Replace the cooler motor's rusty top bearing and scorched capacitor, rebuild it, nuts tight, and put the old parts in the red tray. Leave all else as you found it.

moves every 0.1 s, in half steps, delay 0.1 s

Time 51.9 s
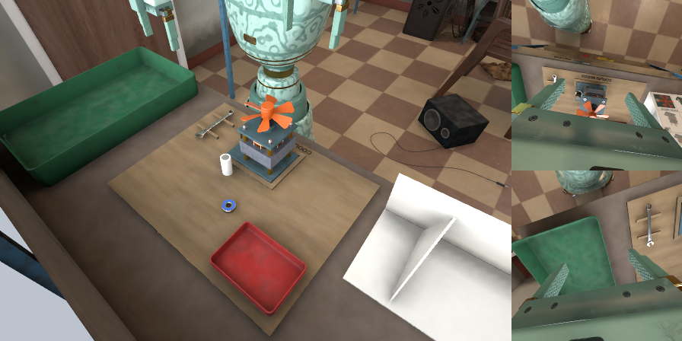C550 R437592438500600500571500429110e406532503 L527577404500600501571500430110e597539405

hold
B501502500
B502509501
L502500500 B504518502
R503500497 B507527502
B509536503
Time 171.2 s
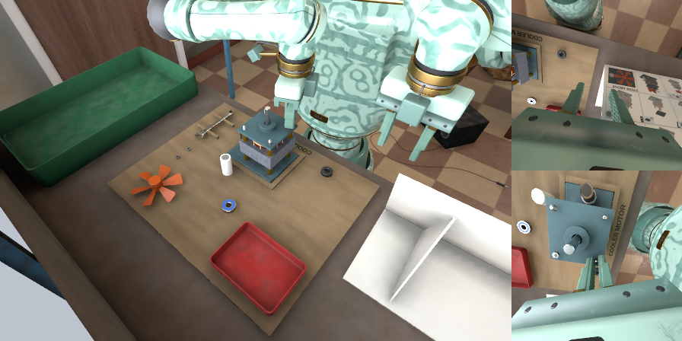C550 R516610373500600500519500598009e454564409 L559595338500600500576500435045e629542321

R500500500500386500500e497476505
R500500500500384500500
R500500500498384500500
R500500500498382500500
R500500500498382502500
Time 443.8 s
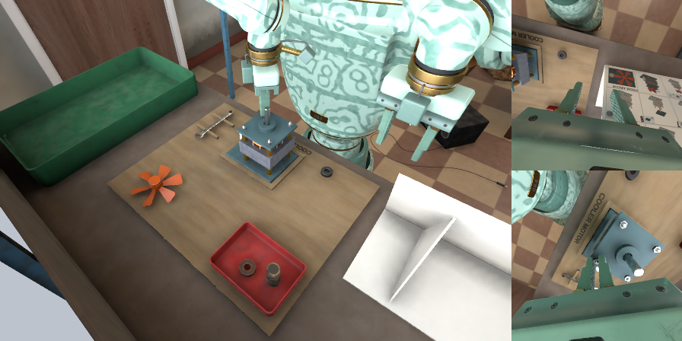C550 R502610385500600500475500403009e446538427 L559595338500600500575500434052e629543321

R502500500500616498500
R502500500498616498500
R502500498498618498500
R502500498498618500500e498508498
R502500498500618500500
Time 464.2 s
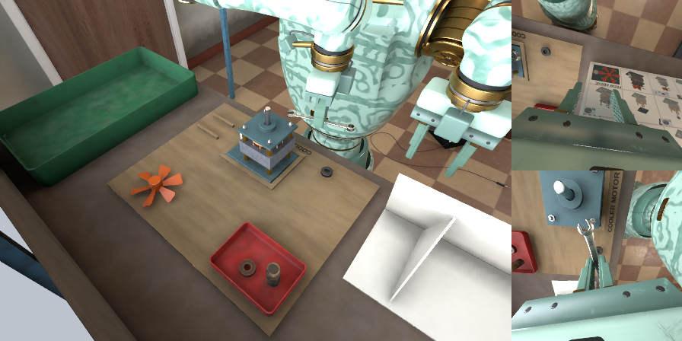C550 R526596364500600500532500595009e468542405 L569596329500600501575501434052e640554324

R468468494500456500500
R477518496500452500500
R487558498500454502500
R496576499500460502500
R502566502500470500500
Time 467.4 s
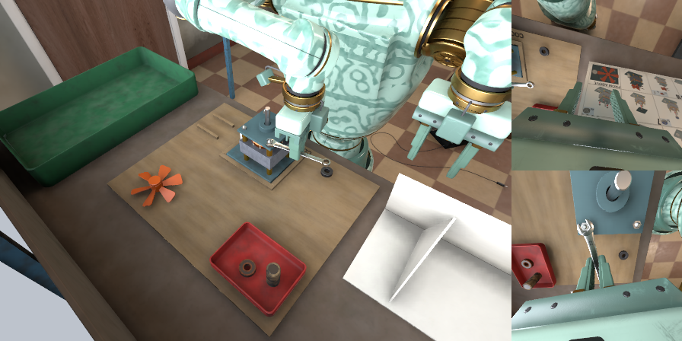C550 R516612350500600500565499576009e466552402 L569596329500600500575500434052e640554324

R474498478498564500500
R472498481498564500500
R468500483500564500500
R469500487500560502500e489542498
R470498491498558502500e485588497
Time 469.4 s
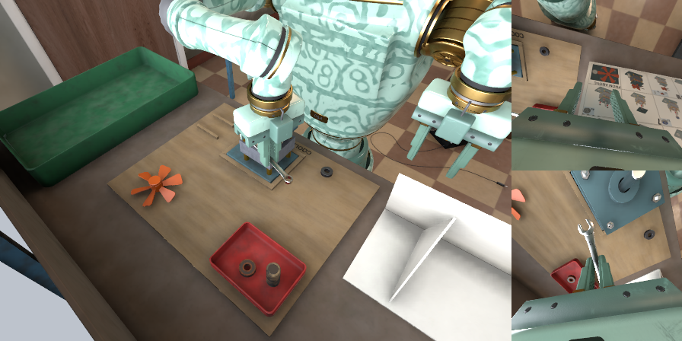C550 R500607344500600500576500565009e459560405 L569596329500600501575500434052e640554324

R434504518500398500500
R434504518500398502500
R434506518500398502500
R434506518500398502500
R440504519500398500500
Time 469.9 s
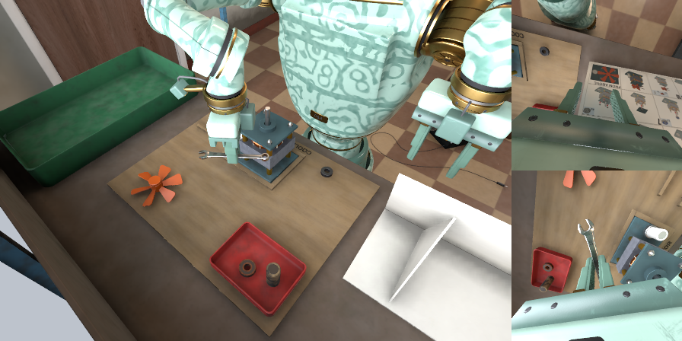C550 R482609349500600500493500600009e450556415 L569596329500600501575501434052e640554324

R449502520500398500500
R463502521500398500500
R478500524500398502500
R491500526498398502500
R497498529500398500500
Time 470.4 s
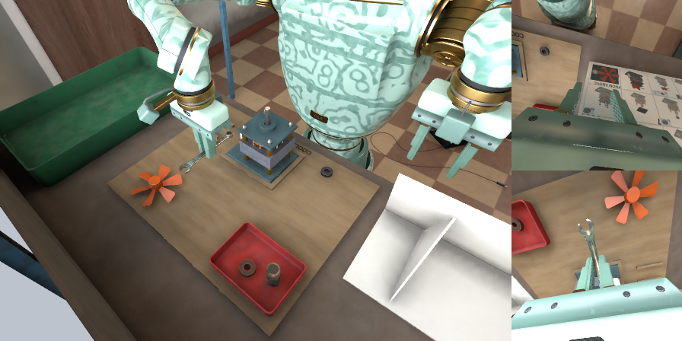C550 R472610355500600500415500553009e445552422 L569596329500600501575501434052e640554324

R499498529500398500500
R501498528500398500500
R499500529500398500500
R499498529502398500500
R499498529500398500500
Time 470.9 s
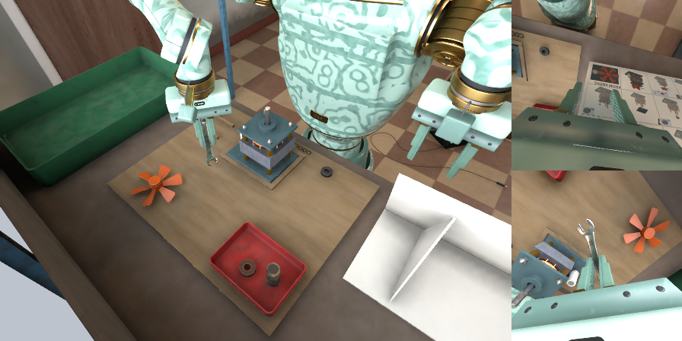C550 R471610362500600500408500461009e442548428 L569596329500600501575501434052e640554324

R501498528500398500500
R501500526500402502500
R501500526500406502500
R500498520500424500500
R499498516502446500500
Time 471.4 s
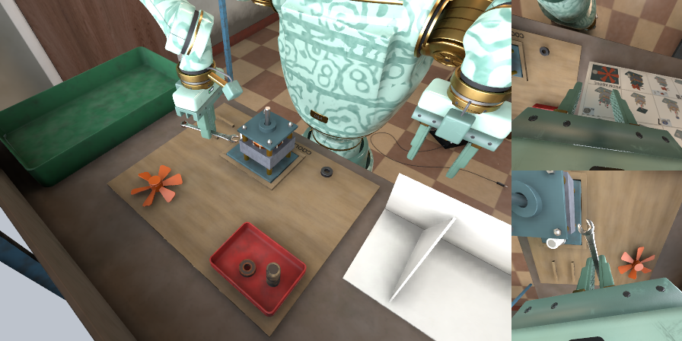C550 R471610369500600499473499404009e440546434 L569596329500600501575501434052e640554324

R500498510502468500500
R501498504500486500500
hold
hold
R503502506500502500500
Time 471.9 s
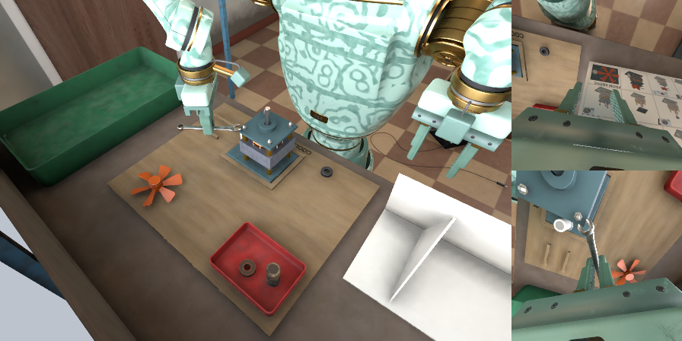C550 R471610371500600500493500400009e439545435 L569596329500600501575500434052e640554324

R506506509500504500500
R506506509
R505506503
R504504501
R506500501
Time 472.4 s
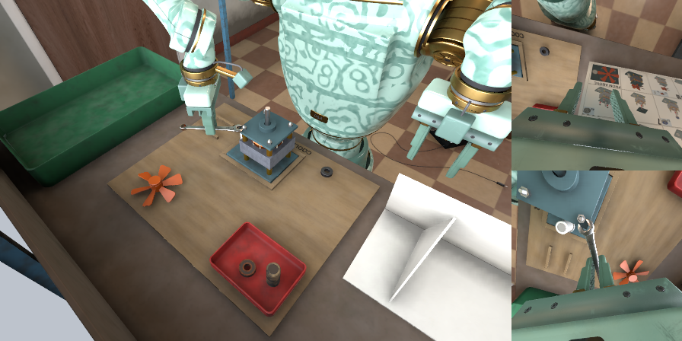C550 R472612372500600500491500400009e439546435 L569596329500600501575500434052e640554324

R509500502
R511500502
R511500504
R511498502
hold
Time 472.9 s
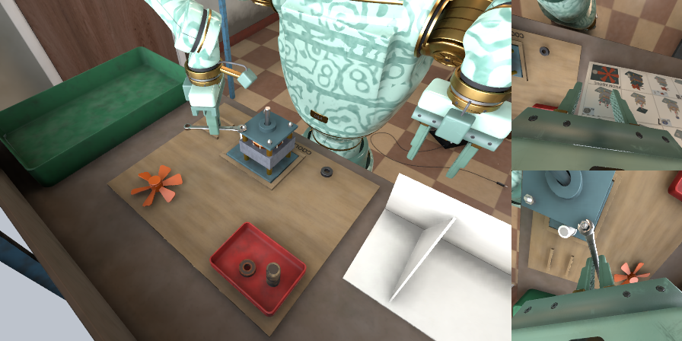C550 R475612372500600500491500400009e439546434 L569596329500600501575500434052e640554324

R502498502
hold
hold
R503500516500526500500
R507500527500552500500
R510500533500560500500
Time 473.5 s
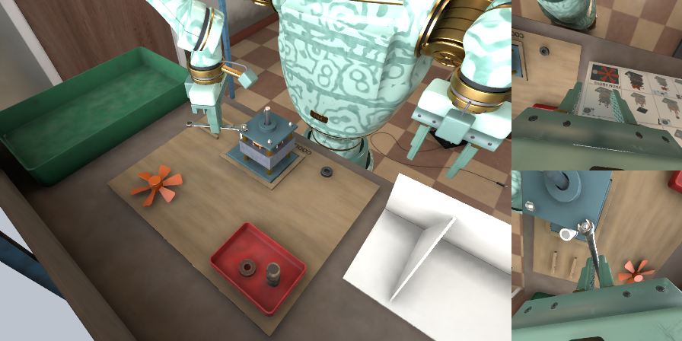C550 R475612375500600499473499404009e438546436 L569595329500600500575500434052e640554324

R514500532502562500500e488516514
R518500529502562498500e490516512
R522500529502562498500
R525498526502562500500
R527498524502562500500
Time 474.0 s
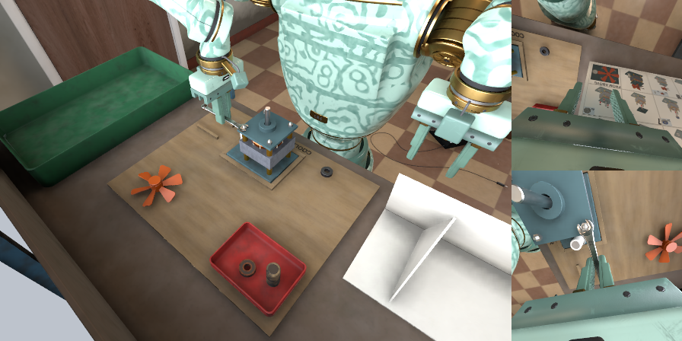C550 R480612383499600500422499437009e436549439 L569596329500600500575500434052e640554324

R530498519500562498500
R532500517500564498500
R533498514500564498500
R536498510502564498500
R538498505502564498500
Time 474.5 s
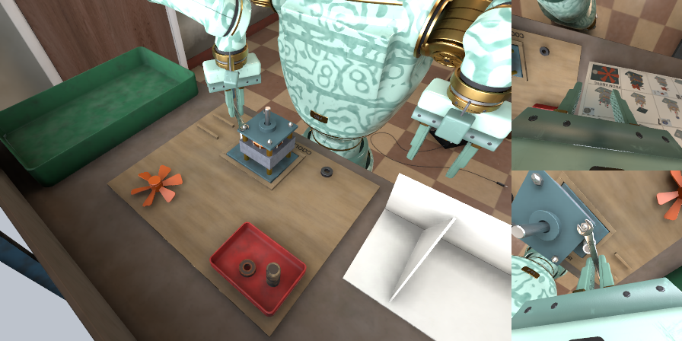C550 R487612387499600500401499483010e436551437 L569596329500600501575500434052e640554324

R535498502500560498500
R524500500500538498500
R512498500500516498500
R506498499
hold
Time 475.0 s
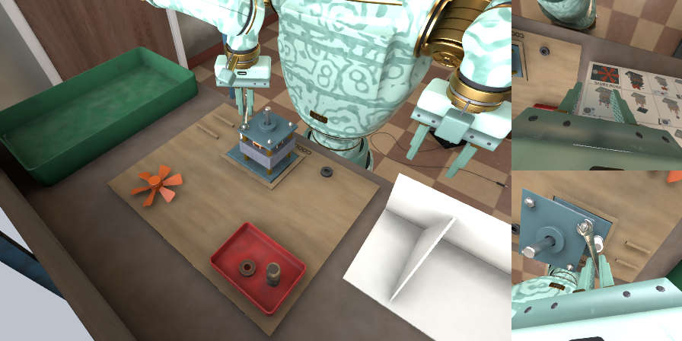C550 R491612387499600500400499510010e437553434 L569596329500600500575500434052e640554324

R504498499500502498500
R498498502500494498500
R493494507500486498500
R492480512500488500500
R492468514500490500500
R491474506500472500500
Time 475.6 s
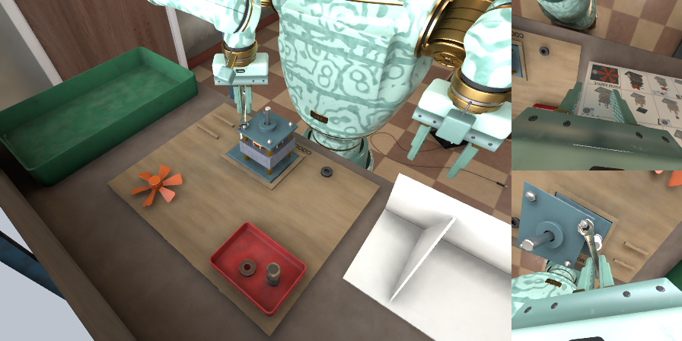C550 R490608389500600500400500502009e436551438 L569596329500600501575500434052e640554324

R483486495500446502500
R470496483500422502500
R459504475500408500500
R448512471500410500500
R443514468500420500500
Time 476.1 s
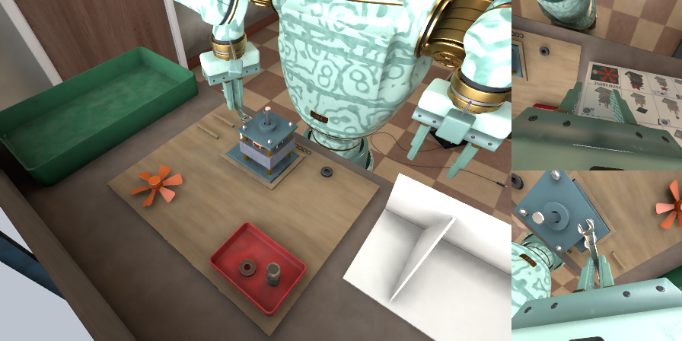C550 R482608385500600500417500444009e436548441 L569596329500600501575500434052e640554324

R453512474498440500500
R468508483498460502500
R484504493498480502500
hold
hold
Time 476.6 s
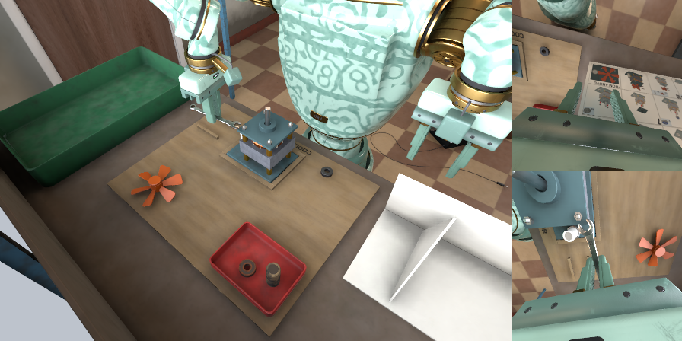C550 R473610380500600500446500416009e436548441 L569596329500600500575500434052e640554324

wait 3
R502498502
hold
hold
R502498500
hold
hold
R504502501502498500500
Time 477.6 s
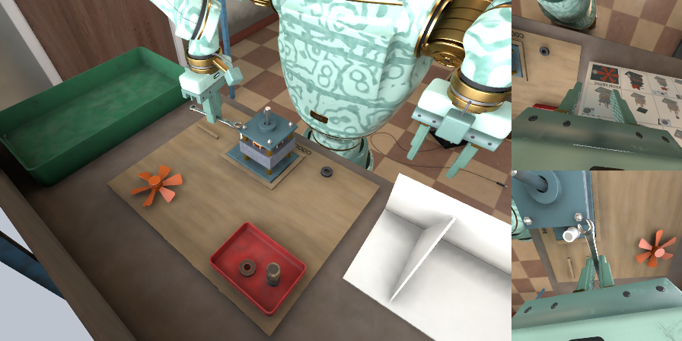C550 R473610380500600500446500416009e436548441 L569596329500600501575500434052e640554324

R508506501502496500500
R508506499
R504506499
R506504499
R508500499
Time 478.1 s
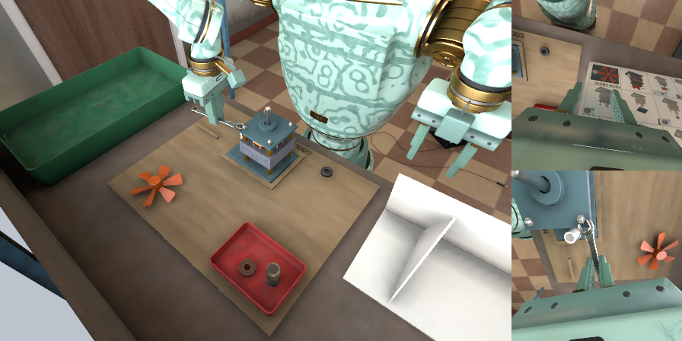C550 R475612380500600501447500415009e436548440 L569595329500600500575500434052e640554324

R508498499
R510498498
R509500496
R509500496
hold
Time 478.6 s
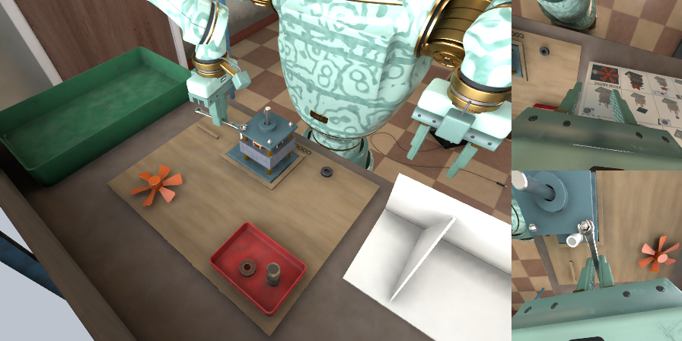C550 R477612379500600501448501415009e437548438 L569596329500600500575500434052e640554324

R504498499
hold
hold
R509498506498518498500
R515498514498534498500
R517498515500540498500
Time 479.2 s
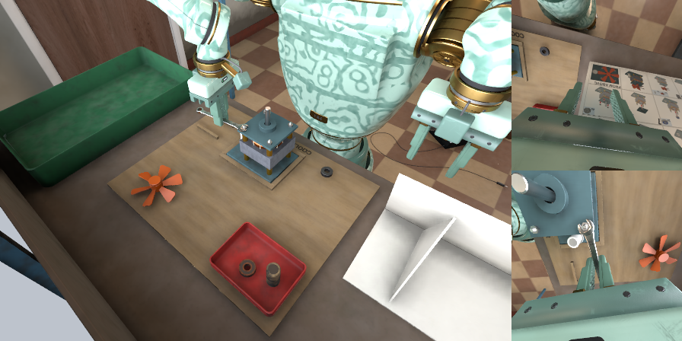C550 R478612380499600499438499421009e436549439 L569595329500600500575500434052e640554324

R519498517502542498500 L502500500
R516498511502530498500
hold
hold
R502498500500496498500
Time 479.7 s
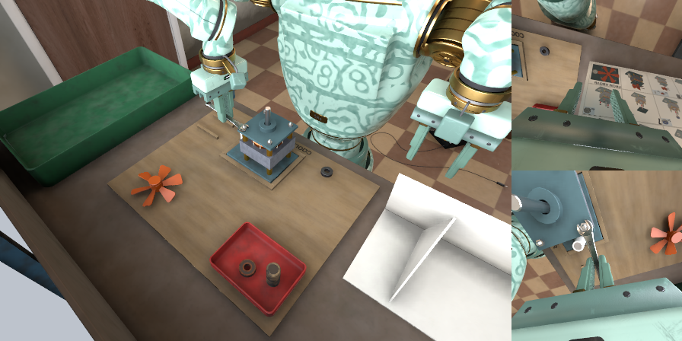C550 R479612382500600500426500433010e436549439 L569596329500600501575500434052e640554324

R496496499500488498500
R490486500500490500500
R487476506500494500500
R497474515500492500500
R513478524500484500500
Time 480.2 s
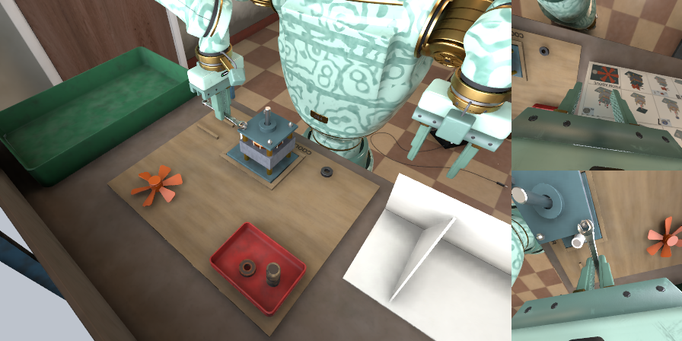C550 R478609383500600500430500428009e436547442 L569596329500600501575500434052e640554324

R529492533500472500500
R534506539500464500500
R527516534500468500500
R518518523500476500500
R510512510
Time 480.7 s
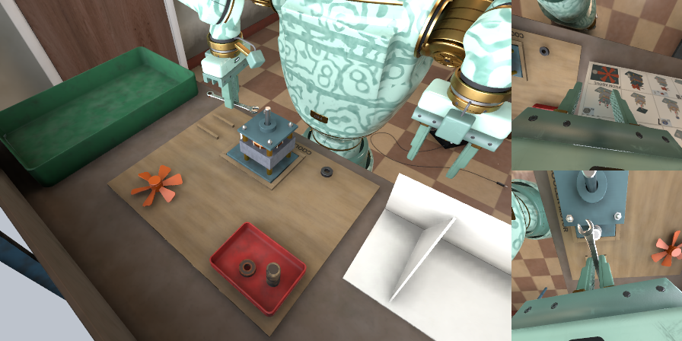C550 R484610391500600500453500412009e435547444 L569596329500600501575500434052e640554324

hold
hold
hold
R505502503500504500500
R509506506500508500500
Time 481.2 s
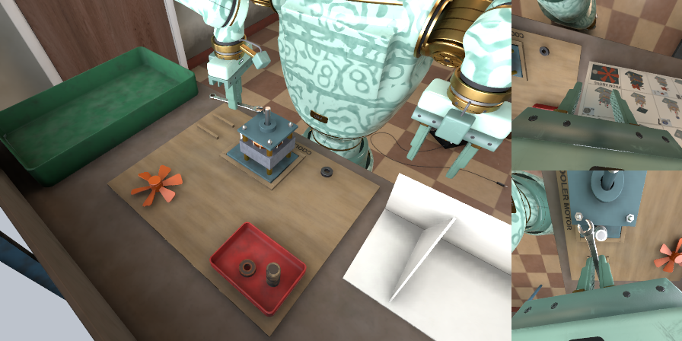C550 R485610392500600500453500412009e435548443 L569596329500600500575500434052e640554324

R509508504
R507506503
R504502501
R506500499
R508498499
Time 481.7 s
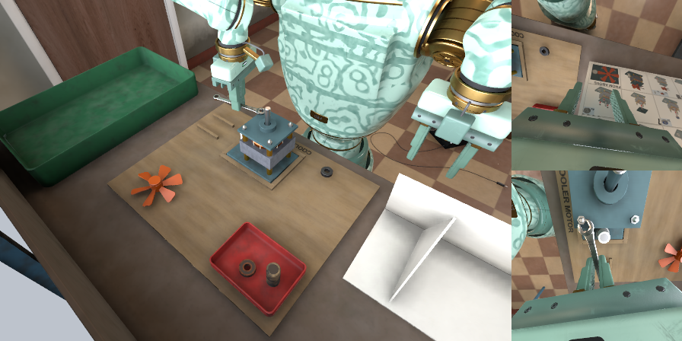C550 R487612392500600500451500413009e435548442 L569596329500600500575500434052e640554324

R510498498
R510500498
R510500498
hold
hold
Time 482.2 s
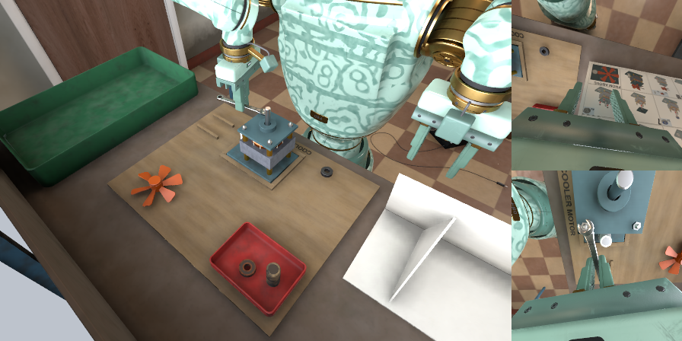C550 R489612392500600500451500413009e436548440 L569596329500600500575500434052e640554324

hold
R510498510500524500500
R518498521500550498500
R523500524500560498500
R526498522500560498500
R528498519500562500500
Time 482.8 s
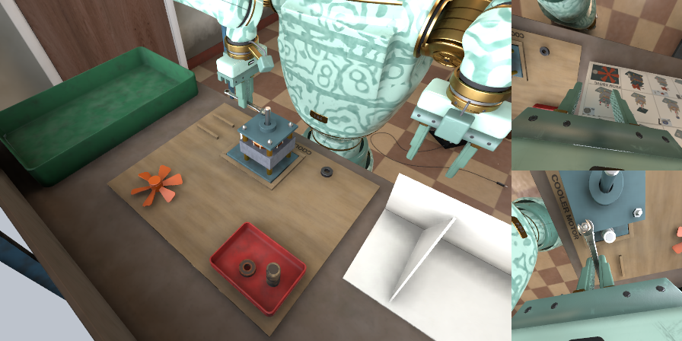C550 R492612396500600500424500434009e435550440 L569596329500600500575500434052e640554324

R532498517500562498500
R533498512500562498500
R534498510500562498500
R536500506500562498500
R535498502500562498500
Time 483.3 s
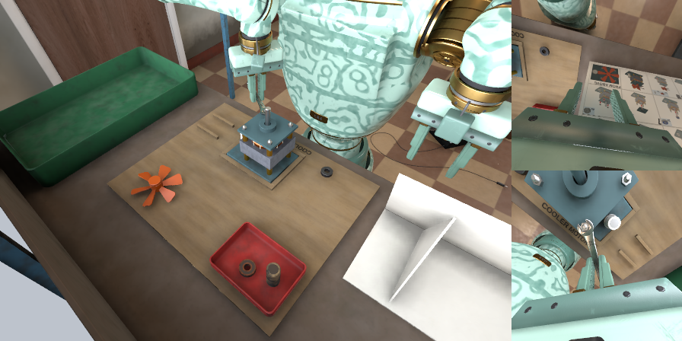C550 R500612400499600500401499490009e437553434 L569596329500600500575500434052e640554324

R536498497500564498500
R536500495500564498500
R535500491500564498500
R534498488500564498500
R534498484500564498500
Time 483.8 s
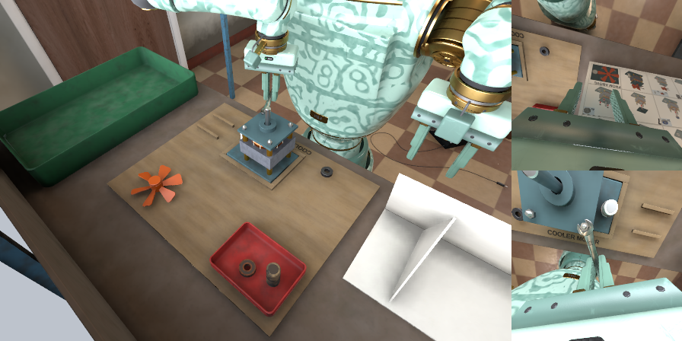C550 R508612399499600500408499539010e442557425 L569596329500600500575500434052e640554324

R531498480500566498500
R528498476499566496500
R526498475498562498500
R517498481498542498500
hold
